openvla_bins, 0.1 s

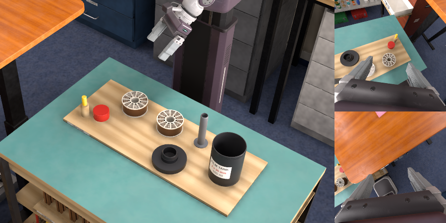R -427 -586 2026, -32 84 44, -55 -54 64, 94. L -30 -209 1796, -63 69 36, -36 -67 65, 94. Base. Camera 2212, 5 -71 -70

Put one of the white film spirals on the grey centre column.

128 128 128 128 128 128 255 121 138 135 130 136 125 255 128 128 128
